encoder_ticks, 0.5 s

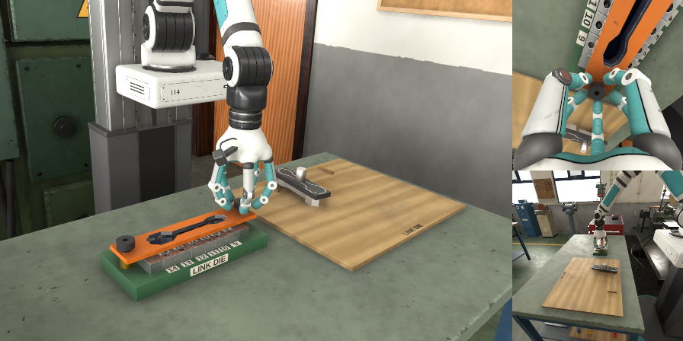R joints 17 33 109 0 38 -168, 547 -148 77, 0 0 -100, -87 49 0, 39, tips 0 -28 146, 26 -8 146, 17 22 146, -16 22 146, -26 -8 147. Torso joints 742. Base. Camera 1150 -684 457, -68 64 -36, 67 74 6
2241,2426,3283,2047,2480,138,39,0,-28,146,26,-8,146,17,22,146,-16,22,146,-26,-8,147,742,0,0,2048

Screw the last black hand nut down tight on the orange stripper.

2240,2426,3282,2046,2482,169,31,0,-24,146,23,-7,146,14,19,146,-14,19,146,-21,-6,147,742,0,0,2048
